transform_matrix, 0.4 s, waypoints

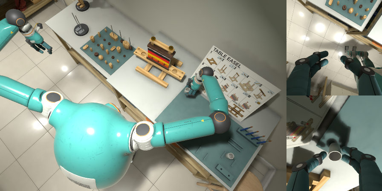R 482 -394 47, -6 20 -98, -96 -28 1, 38, tips 0 -28 145, 12 27 147, -12 27 147. L 341 441 302, 0 0 -100, 0 -100 0, 30, tips 0 25 146, 12 -23 147, -12 -23 147. Base. Camera -25 -278 1102, 33 13 -93, 32 -95 -2
right matrix: 0.275 -0.959 -0.065 0.482 -0.938 -0.283 0.199 -0.394 -0.209 0.006 -0.978 0.047; gripper: 0.038; thumb: 0.000 -0.028 0.145; index: 0.012 0.027 0.147; middle: -0.012 0.027 0.147
left matrix: 1.000 -0.003 -0.002 0.341 -0.003 -1.000 -0.001 0.441 -0.002 0.001 -1.000 0.302; gripper: 0.030; thumb: 0.000 0.025 0.146; index: 0.012 -0.023 0.147; middle: -0.012 -0.023 0.147
base: 0.000 0.000 0.000

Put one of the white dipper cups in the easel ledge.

right matrix: 0.275 -0.959 -0.064 0.482 -0.938 -0.283 0.199 -0.394 -0.209 0.006 -0.978 0.047; gripper: 0.028; thumb: 0.000 -0.023 0.145; index: 0.012 0.022 0.147; middle: -0.012 0.022 0.147
